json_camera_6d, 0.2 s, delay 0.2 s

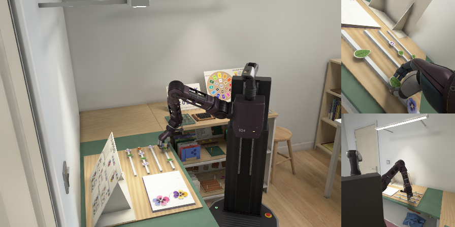R -38 220 1999, 3 94 34, -90 17 -40, 22, tips 12 22 104, 20 57 105, 5 56 105, -8 34 52, -18 33 47. Base. Camera 1819, -3 -92 -39
{"arm": {"position": [-0.038, 0.220, 1.999], "rotation": [0.435, 0.290, -0.852, -0.900, 0.174, -0.400], "gripper": 0.022, "thumb": [0.012, 0.022, 0.104], "index": [0.020, 0.057, 0.105], "middle": [0.005, 0.056, 0.105], "ring": [-0.008, 0.034, 0.052], "little": [-0.018, 0.033, 0.047]}, "base": [0.000, 0.000, 0.000]}

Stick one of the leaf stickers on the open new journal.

{"arm": {"position": [-0.023, 0.214, 1.964], "rotation": [0.604, 0.253, -0.756, -0.796, 0.241, -0.556], "gripper": 0.008, "thumb": [0.013, 0.025, 0.104], "index": [0.020, 0.055, 0.105], "middle": [0.005, 0.054, 0.105], "ring": [-0.008, 0.034, 0.052], "little": [-0.017, 0.034, 0.048]}, "base": [0.000, 0.000, 0.000]}
